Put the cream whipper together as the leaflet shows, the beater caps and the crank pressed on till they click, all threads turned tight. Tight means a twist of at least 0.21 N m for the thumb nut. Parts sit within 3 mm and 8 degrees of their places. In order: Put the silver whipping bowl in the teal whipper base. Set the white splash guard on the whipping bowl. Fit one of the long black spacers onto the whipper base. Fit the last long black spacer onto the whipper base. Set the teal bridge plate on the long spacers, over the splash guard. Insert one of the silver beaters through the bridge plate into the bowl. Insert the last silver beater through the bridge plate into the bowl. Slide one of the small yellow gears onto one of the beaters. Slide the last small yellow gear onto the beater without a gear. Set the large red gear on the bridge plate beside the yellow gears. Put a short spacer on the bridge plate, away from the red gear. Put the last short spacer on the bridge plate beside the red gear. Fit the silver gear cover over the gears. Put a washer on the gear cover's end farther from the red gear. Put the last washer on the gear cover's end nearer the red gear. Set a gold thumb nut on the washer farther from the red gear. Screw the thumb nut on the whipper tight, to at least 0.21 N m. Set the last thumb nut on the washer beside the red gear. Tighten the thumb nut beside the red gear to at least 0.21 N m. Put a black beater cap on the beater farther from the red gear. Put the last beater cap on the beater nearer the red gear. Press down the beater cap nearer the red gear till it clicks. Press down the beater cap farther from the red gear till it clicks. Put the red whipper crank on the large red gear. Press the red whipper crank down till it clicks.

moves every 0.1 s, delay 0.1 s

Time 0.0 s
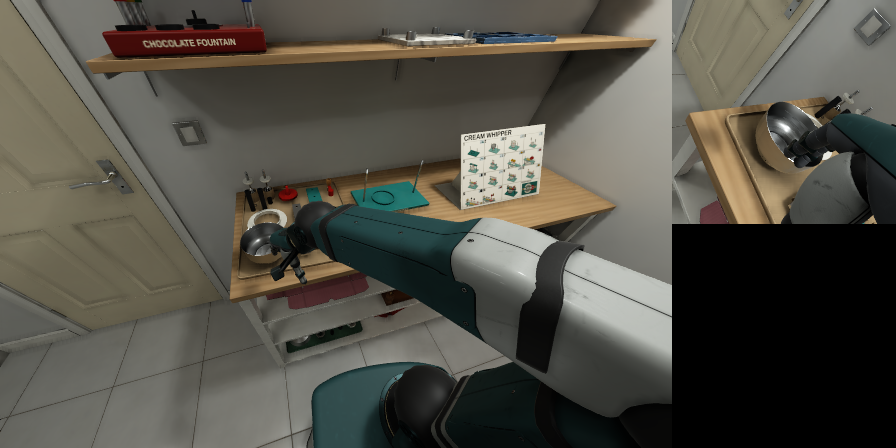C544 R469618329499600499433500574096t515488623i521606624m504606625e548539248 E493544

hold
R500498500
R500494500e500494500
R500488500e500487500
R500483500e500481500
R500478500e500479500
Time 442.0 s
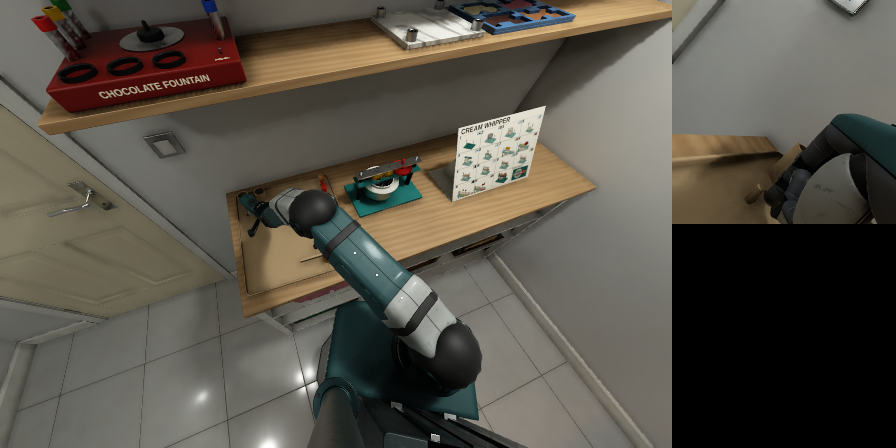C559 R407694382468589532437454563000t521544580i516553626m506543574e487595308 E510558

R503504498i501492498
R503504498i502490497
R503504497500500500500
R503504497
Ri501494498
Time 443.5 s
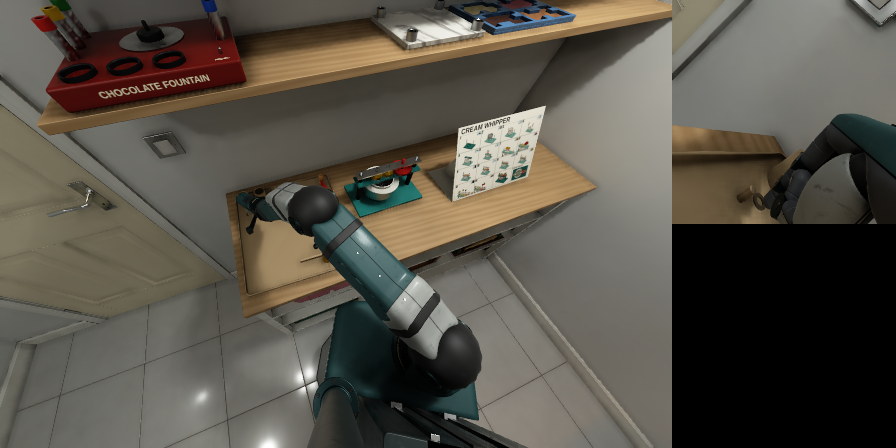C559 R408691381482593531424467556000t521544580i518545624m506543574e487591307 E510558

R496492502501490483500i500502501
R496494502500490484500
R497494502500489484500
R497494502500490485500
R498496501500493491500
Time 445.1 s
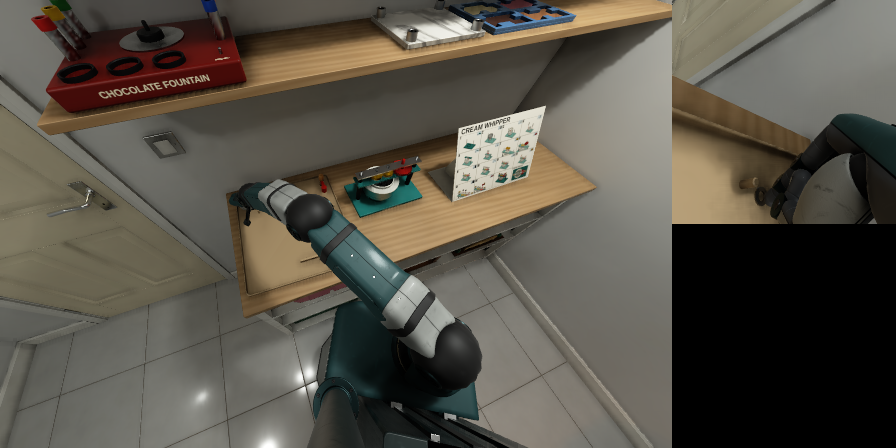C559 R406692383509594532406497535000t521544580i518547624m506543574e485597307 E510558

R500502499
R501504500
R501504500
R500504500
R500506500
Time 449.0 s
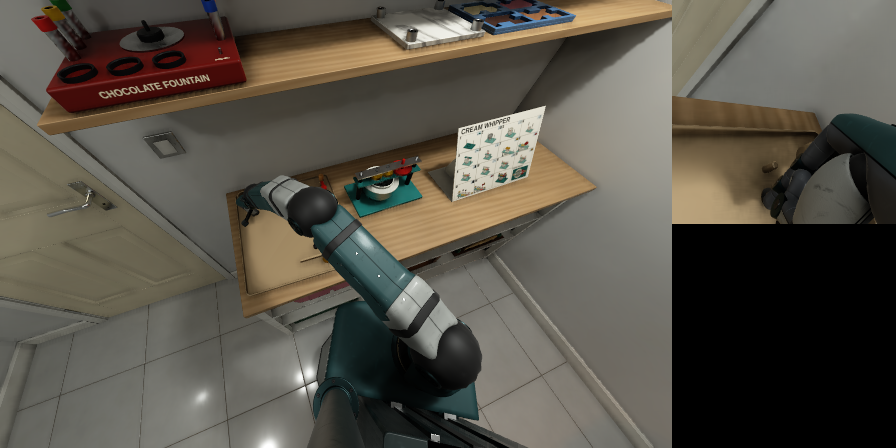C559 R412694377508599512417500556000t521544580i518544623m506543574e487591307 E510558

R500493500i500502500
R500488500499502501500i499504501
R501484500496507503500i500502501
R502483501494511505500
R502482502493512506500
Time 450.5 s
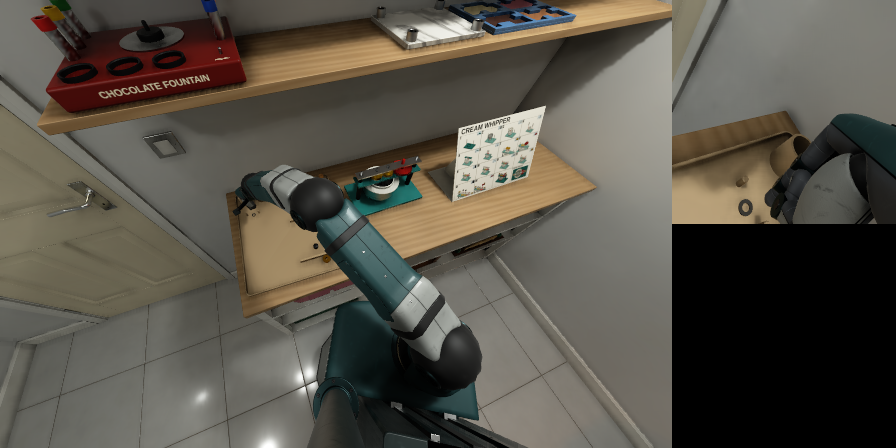C559 R413682377500600500429500571000t521544580i517547624m506543574e490584306 E510558

hold
hold
hold
hold
Rt500501507i499510503
Rt498493527i497528505
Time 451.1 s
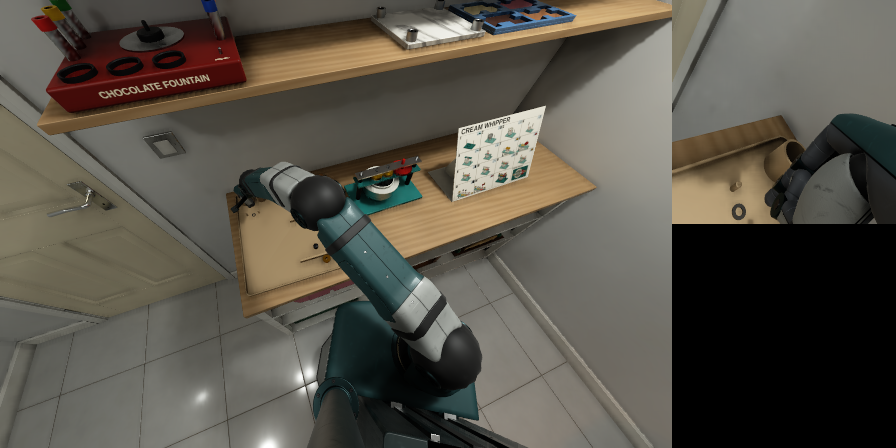C559 R413680377500600500429500571000t521544580i517547624m506543574e490582305 E510558

Rt496470542i497541503
Rt495447534i499547497
Rt496453517i500534495
Rt498471502
Rt499488498
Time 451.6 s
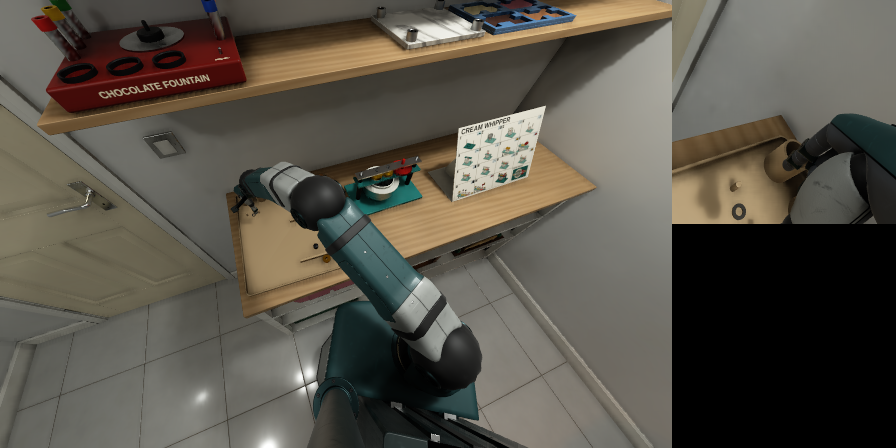C559 R413680377500600500429500571056t516500625i515598626m506543574e490582305 E510558

hold
hold
Rt500509501i500495502
Rt500511501i500488501
Rt500513500
Rt500510496i500488496
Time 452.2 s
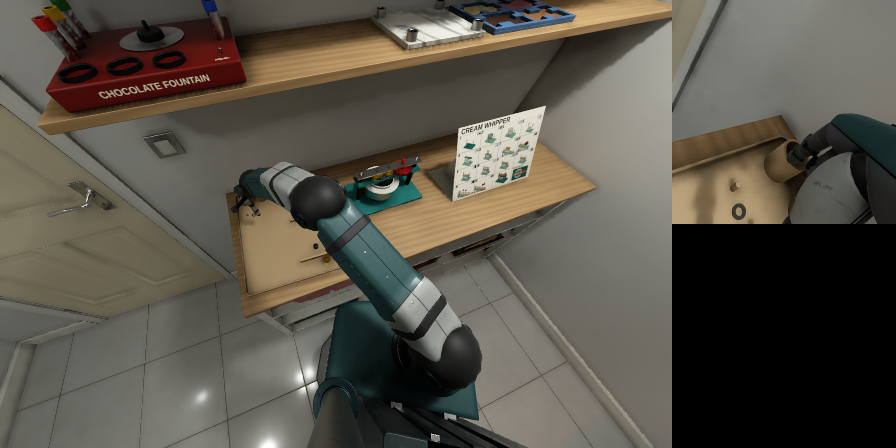C559 R413680377500600500429500571061t515496624i515599625m506543574e490582305 E510558

Rt500511490i500488488
Rt500513483i501487483
Ri501490486
Rt501511491i502490493
Rt501510497i501490499
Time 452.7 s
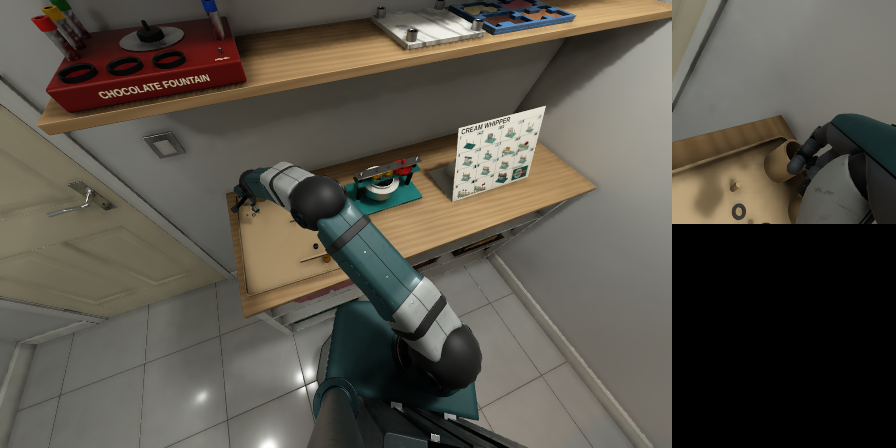C559 R413680377500600500429500571031t516515609i516578609m506543574e490582305 E510558

Rt502511499i501493500
Rt501508500i501495500
Rt500497500i500499500
Rt499496499i500497499m500500498
Rt500500499i500498500m500500501
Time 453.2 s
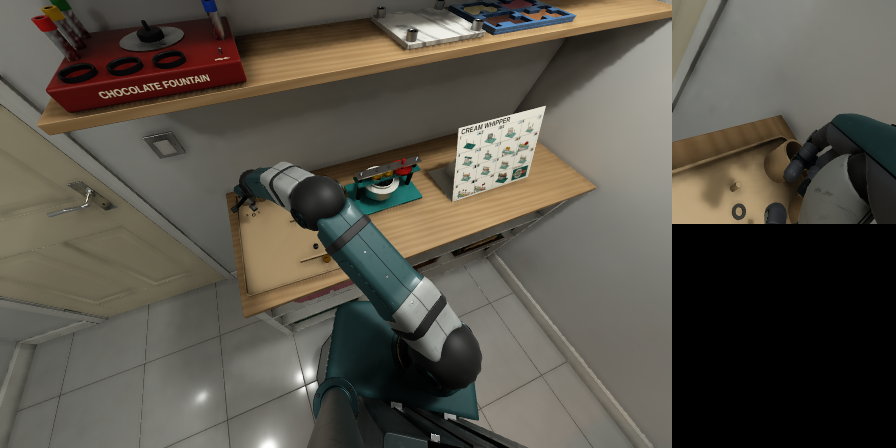C559 R413680377500600500429500571014t517526607i517568608m506543574e490582305 E510558

Rt500503500m500500501
Rt501504500
Rt500500501i500499500
Rt500502499i500496499m500500498
Rt500500499i500499500m499500500
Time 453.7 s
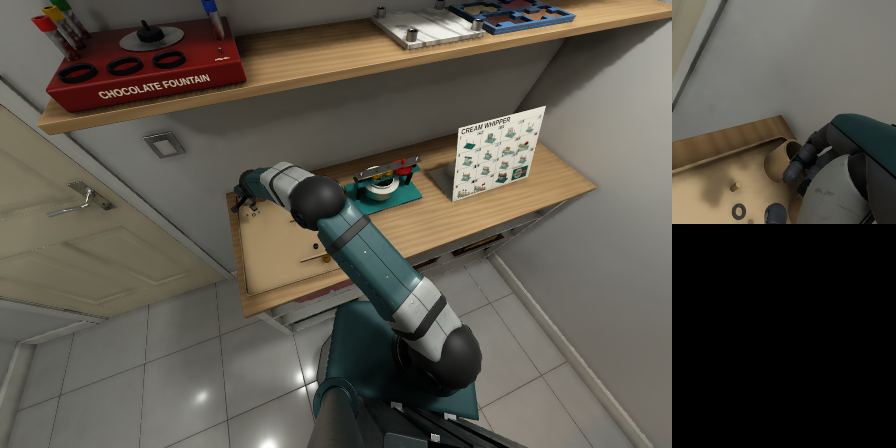C559 R413680377500600500429500571013t517526607i517565608m506543574e490582305 E510558

Rt500503499i500498499m500500499
Rt500501501i499502501m500500501
Ri500502501
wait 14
R500501500
R499507500
R498514500
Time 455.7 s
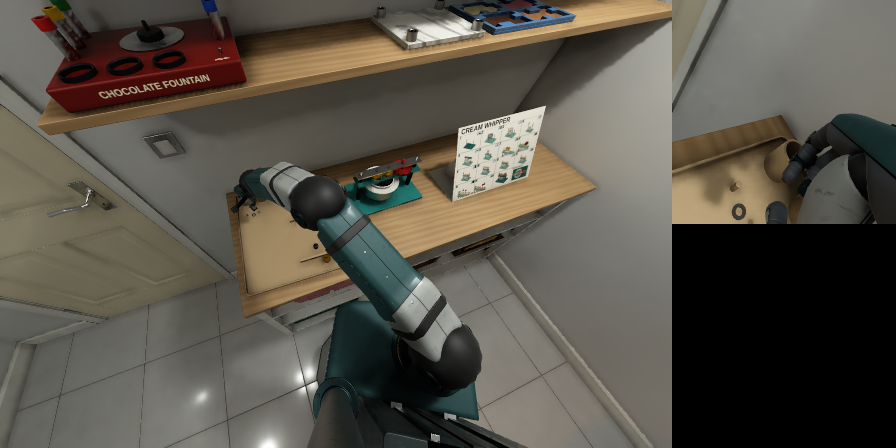C559 R413680377500600500429500571011t517528607i518566608m506543574e490583305 E510558

R498516500
R499514500
R499508500
hold
hold
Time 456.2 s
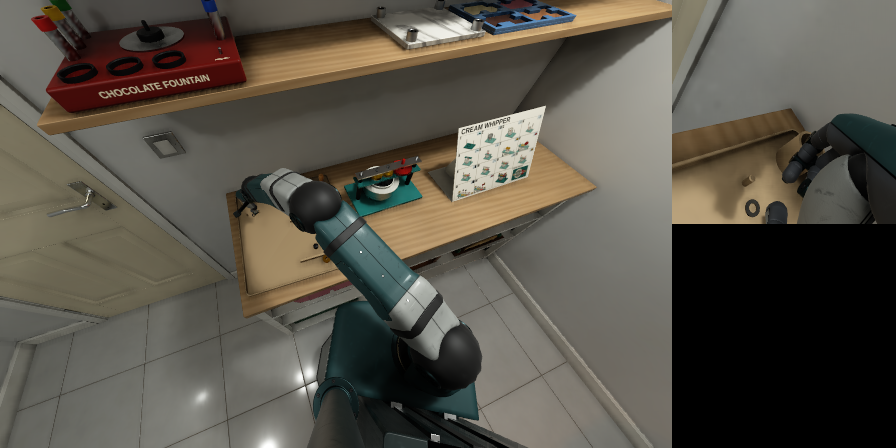C559 R412687377500600500429500570011t517528607i518566608m506543574e489587307 E510558

hold
R501508501
R500517501
R500520502
R500518501
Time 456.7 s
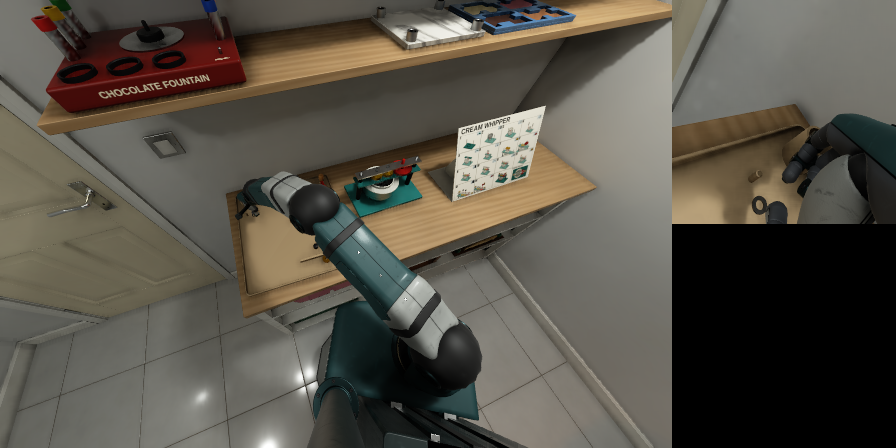C559 R412691377500600500429500570011t517528607i518566608m506543574e488590307 E510558

R500514501
R500510500
R500505500
hold
R501500500
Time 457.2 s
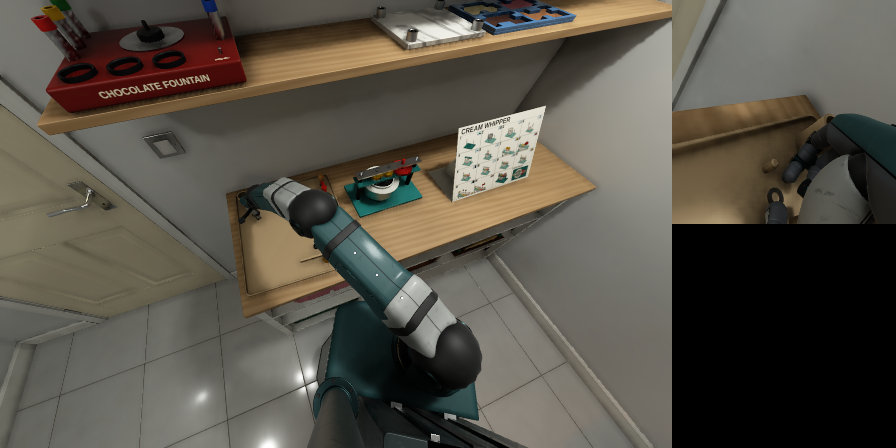C559 R412697378500600500429500571011t517528607i518566608m506543574e487595308 E510558

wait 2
R500502499
R500503499
R500504500
R500503500
R501504500
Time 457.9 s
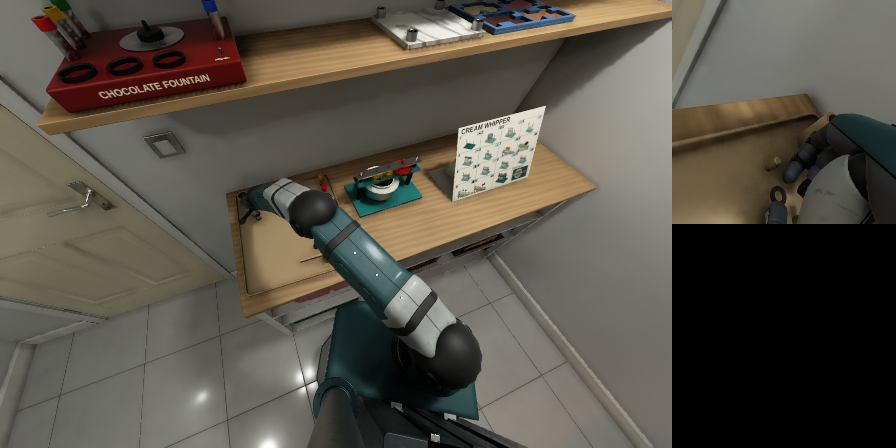C559 R412698378500600500429500571011t517528607i518565608m506543574e487596308 E510558

R501506500
R500500500
Ri499501501
hold
hold
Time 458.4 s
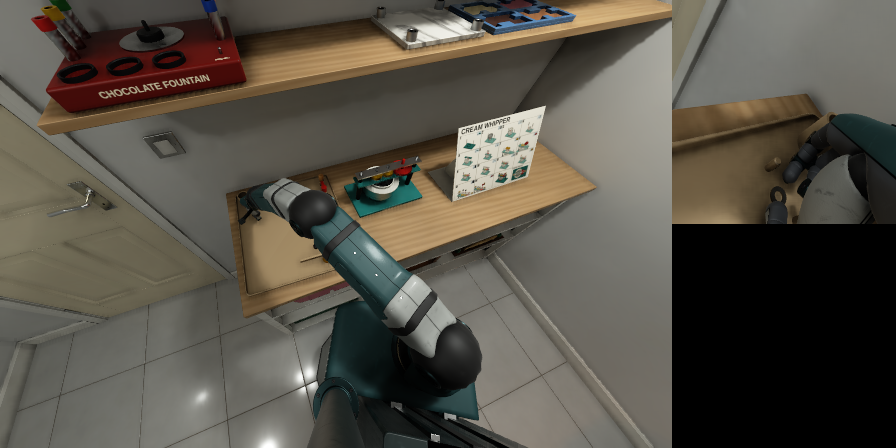C559 R412698377500600500429500571011t517528607i518565607m506543574e487596308 E510558

hold
hold
Rt500505500i500495501
R501501500i501495500
Ri501495500
Ri501495500
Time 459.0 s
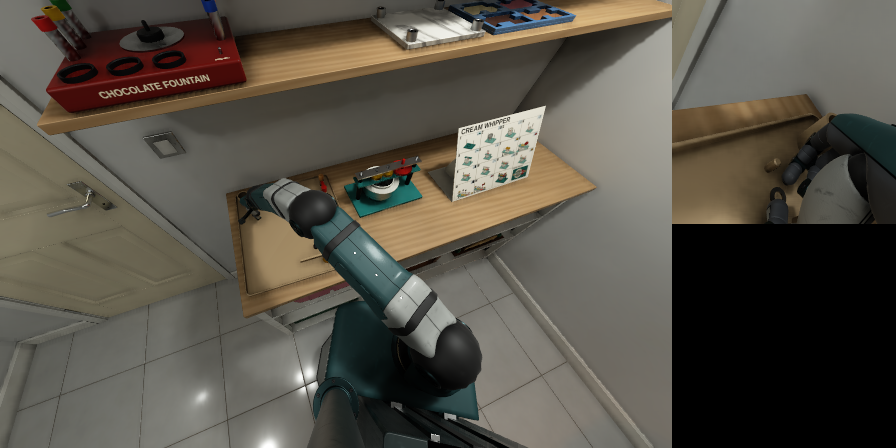C559 R412698378500600500429500571007t517532607i518563608m506543574e487596308 E510558

Rt500501500i500495500
Rt500502500i500495500
Rt501498499i500499499
R501502500t501501498i501498498m500500499
Rt501504497i501496497m500500497
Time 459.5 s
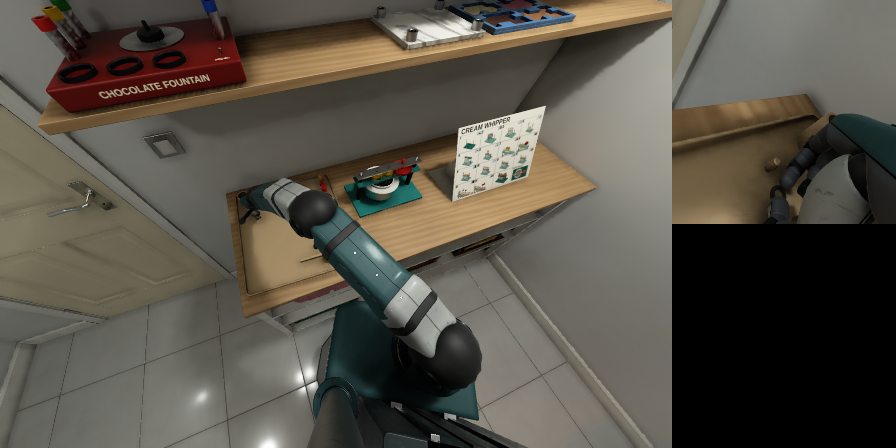C559 R412698378500600500429500571003t517533607i518559608m506543574e487596308 E510558

R500502500
Ri500495498m500500497
Rm500500497
Rm500500497
Rm500500497
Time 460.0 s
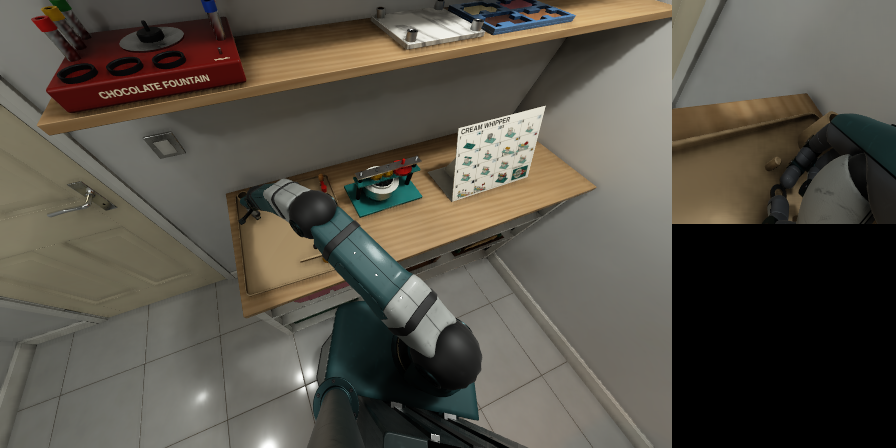C559 R412698378500600500429500571003t518533606i518559607m506543570e487596309 E510558

hold
Rm500500497
hold
Rm500500497
hold
R500498500
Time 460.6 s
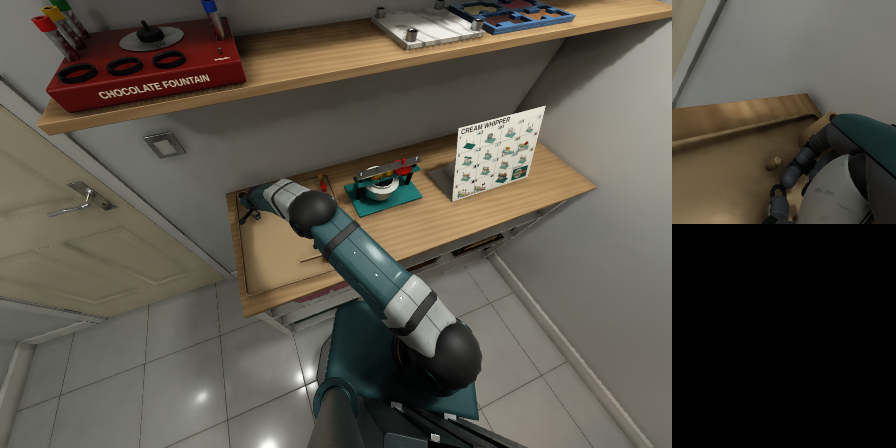C559 R412698378500600500429500571003t518533606i518559607m506543565e487596309 E510558

R500489500m500501499
R502477501
R507464503500501500500t500502499i501496499m500501499
R513456506500502500500t499501499i500497499m500501501
R523457511500504500500m500500502
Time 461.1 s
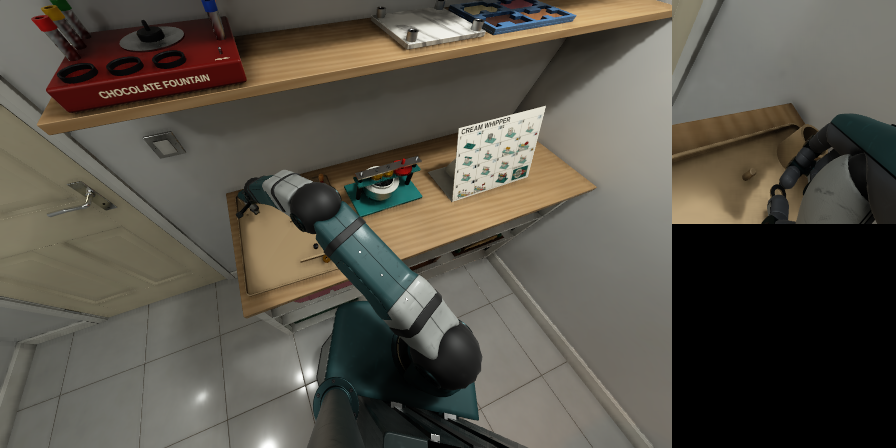C559 R414687378500600500430500571004t518533606i518559608m506544563e489589307 E510558

R533463515500505500500m500500503
R541471519499507499500
R546479522499508499500i501496498
R548483524500508500500t500502499
R549484523500508500500t500501499m500500499
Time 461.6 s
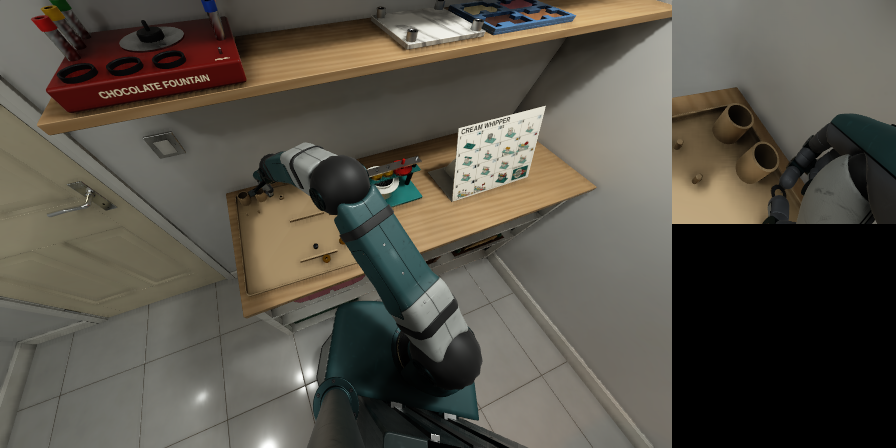C559 R434670388500600500439500579004t518533606i518559608m506545566e499573307 E510558

R550484523500508499500i501497498
R550485523500508499500m500499500
R551486523500509500500
R551487521500509500500m500500501
R552487520500509500500
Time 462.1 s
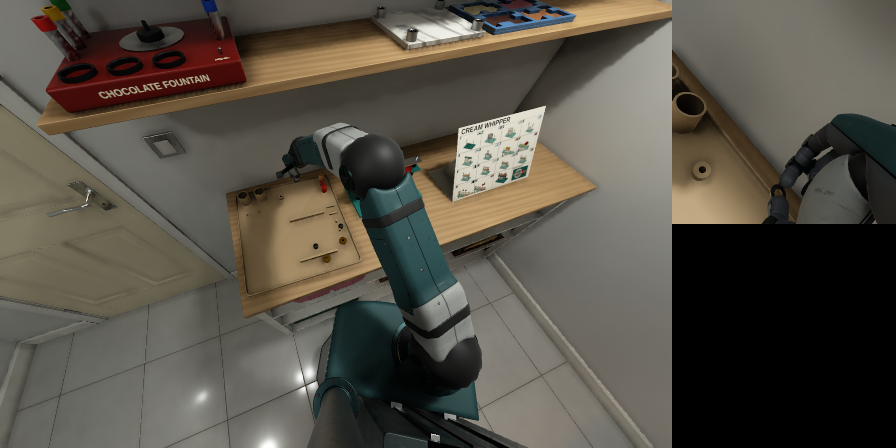C559 R459663399500600500452500588003t518533606i519559608m506544566e512565309 E510558

R553489518499509499500
R554490517500509499500i500496498
R555491515500509500500t500502499m500500499
R556491513500509500500
R556493511500509500500t500501499
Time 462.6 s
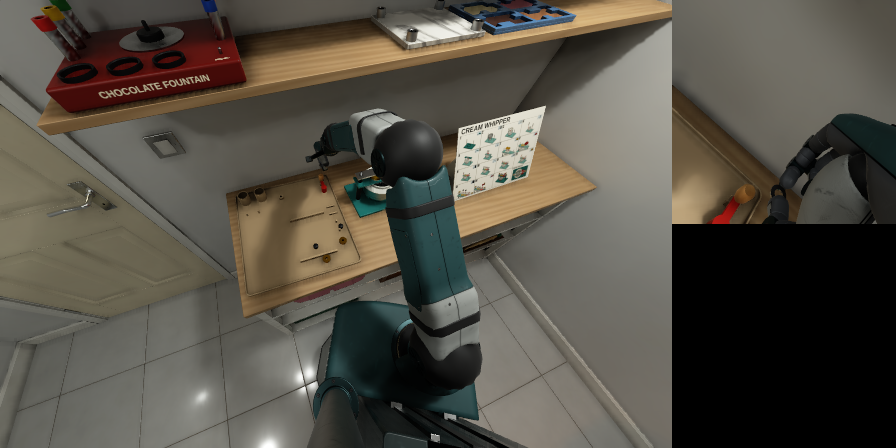C559 R487657408500600500468500595004t518533606i518559608m506544566e524560310 E510558

R556494511500509500500i501497499
R556495511500509500500m500500501
R557495510500509500500
R557495508500510500500i500497498
R557496507499510500500
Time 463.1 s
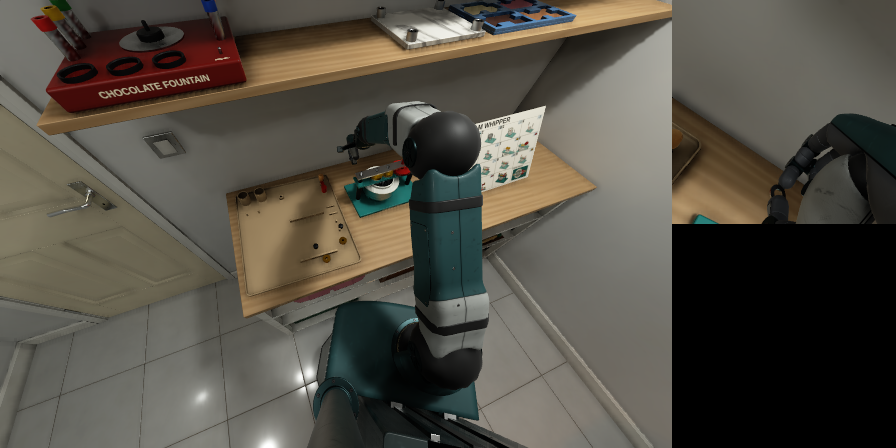C559 R516654413500600500485500599004t518533606i519559608m506544566e535557310 E510558

R558497506499509499500
R557498506500509499500t499501499
R557498505501509500500
R557498504500510500500t499502499i501496498
R558499504500509500500t500501499
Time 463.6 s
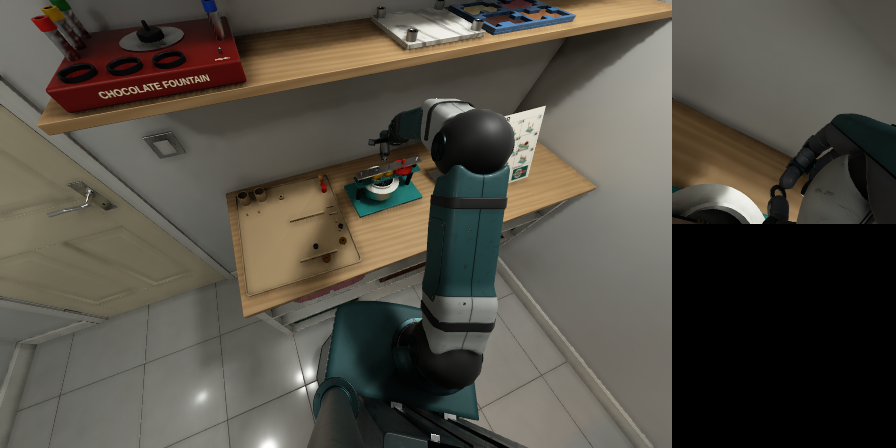C559 R546652416500600500502500600004t518533606i518559608m506544566e546556311 E510558

R555500503500509500500i501497498
R552499502500508500500
R546499501500507500500t500502499
R540500501500506500500t499501499i500497499
R532500501500505500500
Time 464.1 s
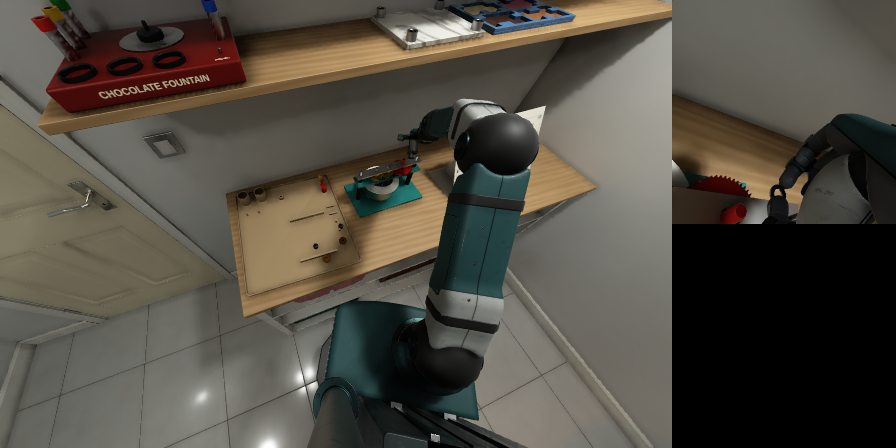C559 R572652418500600500518501598004t518533607i519559607m506544566e556558312 E510558

R524500501500503499500
R514500500501502499500t500501499
Rm500500501
hold
hold
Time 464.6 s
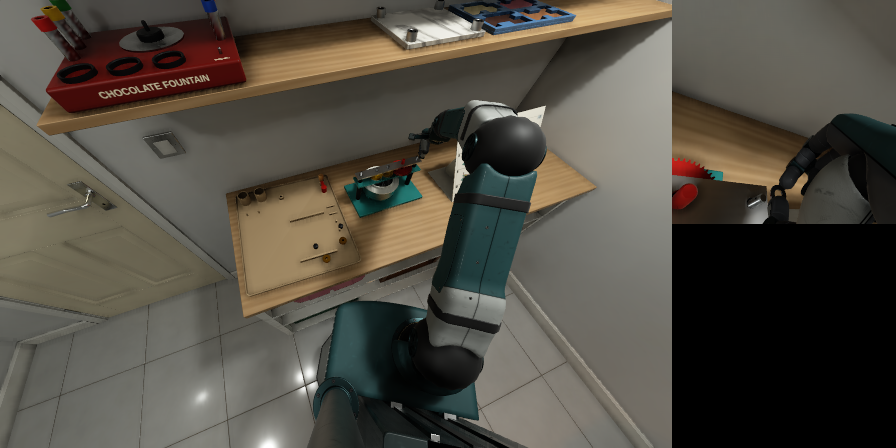C559 R580652418500600500522500598004t518533606i518559608m506544567e560560312 E510558

R498502499
R495503498499499500500
R494504498
R495504498
R498503499
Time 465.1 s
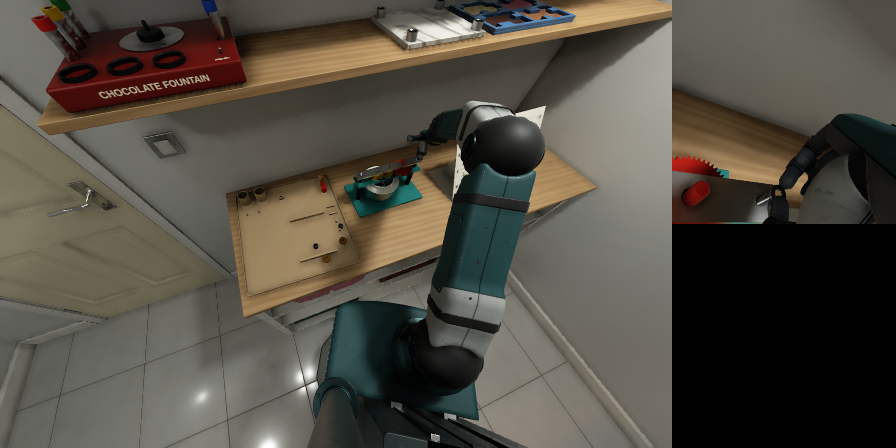C559 R578654417500600499521501598004t518533606i518559608m506544567e559560312 E510558

R500502501
hold
R501501501
R501501501
hold
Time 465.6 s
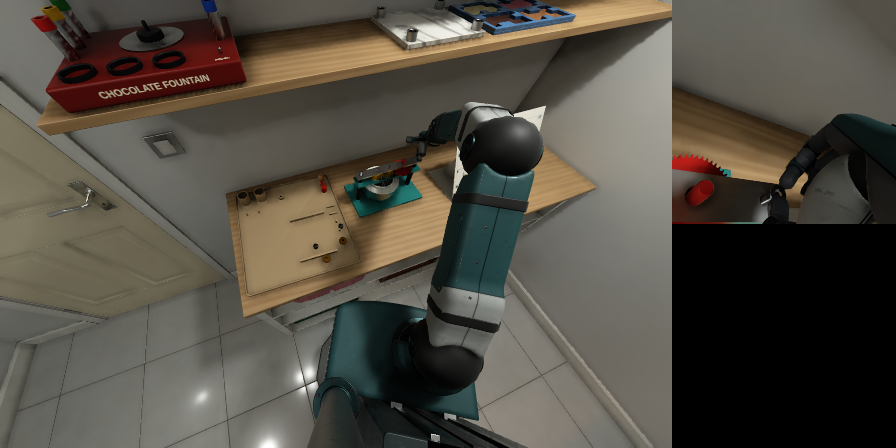C559 R578655418500600499521501598004t518533606i518559608m506544567e559560313 E510558

R501501501
hold
R500501500
R500501500
R500501500
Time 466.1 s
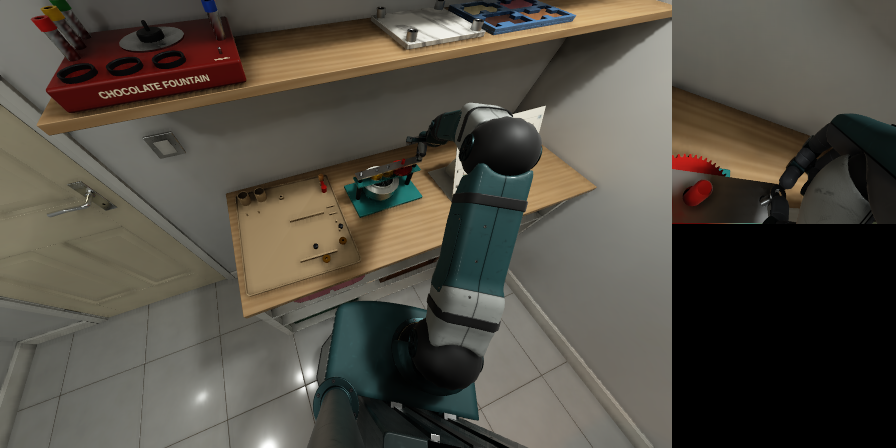C559 R579655418500600499521501598004t518533606i518559608m506544567e559561313 E510558

R500501500
hold
R500501500
R500501500
hold
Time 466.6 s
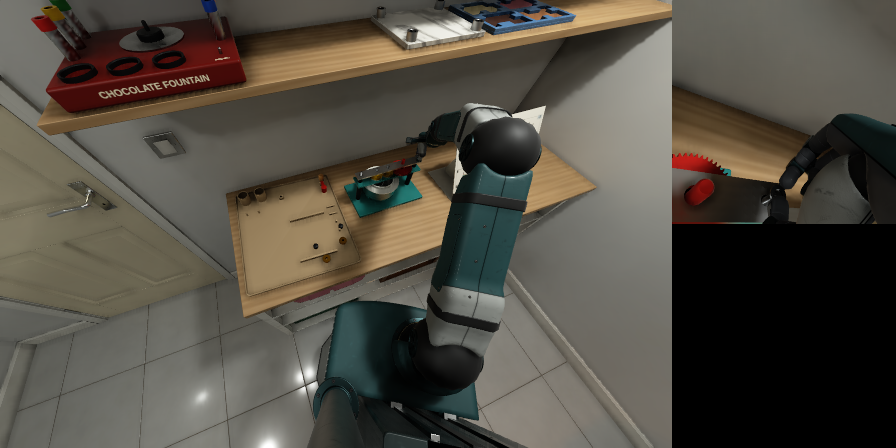C559 R579656418500600499521501598004t518533606i518559608m506544567e559561313 E510558

hold
hold
R500503499
R500507499
R500508500
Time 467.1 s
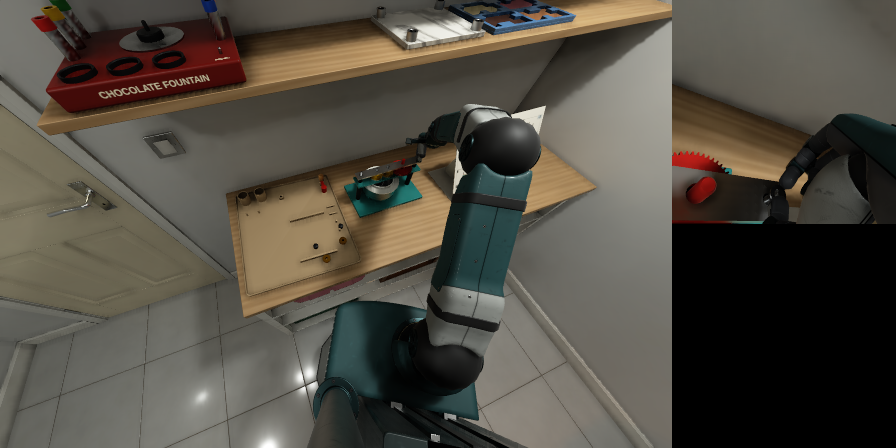C559 R579657418500600499521500598004t518533606i518559608m506544567e559561314 E510558

R500507500
R500504500
hold
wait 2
Rt500501500i500499500
Rt500499500i500501500
